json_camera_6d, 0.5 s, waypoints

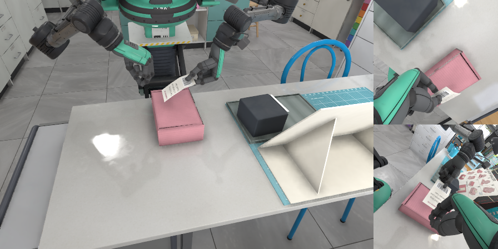R -138 -132 720, -1 76 64, 98 -13 17, 0, tips 15 42 123, 24 51 125, 5 49 124, -10 42 60, -22 40 54. L 11 -142 753, -90 41 12, -38 -64 -67, 0, tips 16 -41 123, 17 -52 124, 6 -45 63, -10 -43 56, -22 -42 51. Base. Camera 1284, 2 -76 -65
{"right": {"position": [-0.138, -0.132, 0.720], "rotation": [-0.208, -0.632, 0.747, 0.978, -0.127, 0.166], "gripper": 0.000, "thumb": [0.015, 0.042, 0.123], "index": [0.024, 0.051, 0.125], "middle": [0.005, 0.049, 0.124], "ring": [-0.010, 0.042, 0.060], "little": [-0.022, 0.040, 0.054]}, "left": {"position": [0.011, -0.142, 0.753], "rotation": [0.198, 0.651, -0.733, -0.381, -0.638, -0.669], "gripper": 0.000, "thumb": [0.016, -0.041, 0.123], "index": [0.017, -0.052, 0.124], "middle": [0.006, -0.045, 0.063], "ring": [-0.010, -0.043, 0.056], "little": [-0.022, -0.042, 0.051]}, "base": [0.000, 0.000, 0.000]}

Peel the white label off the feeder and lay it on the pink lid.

{"right": {"position": [-0.138, -0.132, 0.720], "rotation": [-0.208, -0.632, 0.747, 0.978, -0.127, 0.166], "gripper": 0.000, "thumb": [0.014, 0.043, 0.123], "index": [0.023, 0.048, 0.124], "middle": [0.005, 0.049, 0.125], "ring": [-0.010, 0.042, 0.060], "little": [-0.021, 0.041, 0.054]}, "left": {"position": [-0.009, -0.118, 0.772], "rotation": [0.234, 0.697, -0.678, -0.360, -0.586, -0.726], "gripper": 0.000, "thumb": [0.016, -0.047, 0.121], "index": [0.017, -0.047, 0.122], "middle": [0.006, -0.045, 0.063], "ring": [-0.011, -0.043, 0.055], "little": [-0.021, -0.042, 0.051]}, "base": [0.000, 0.000, 0.000]}
